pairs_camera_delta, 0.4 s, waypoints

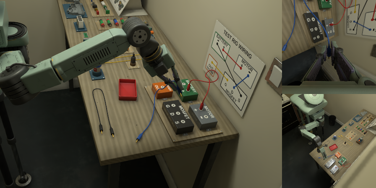R 116 -32 978, 53 58 62, 84 -47 -28, 10. Base. Camera 811, 9 -76 -64

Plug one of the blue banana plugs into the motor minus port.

position x=+52 y=-18 z=-2 rotation rx=+26.1 ry=+24.2 rz=+6.4 grip=-10 | base forward=+0 left=+0 turn_left=+0.0
